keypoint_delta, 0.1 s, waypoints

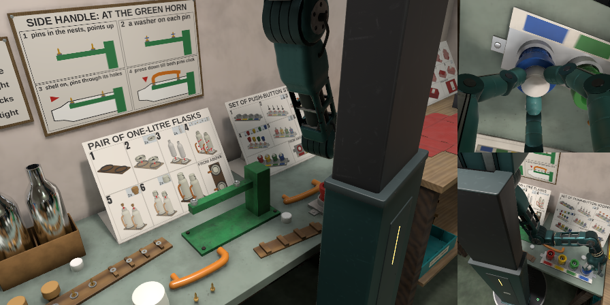R 468 562 1057, 1 100 1, -91 1 -42, 24, tips 0 -18 151, 18 11 151, -18 11 151. Base. Camera 1391, -2 44 90, 100 5 0

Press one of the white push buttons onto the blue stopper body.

R500494500486500494511500505t500524486i469483478m532484479 B501500500
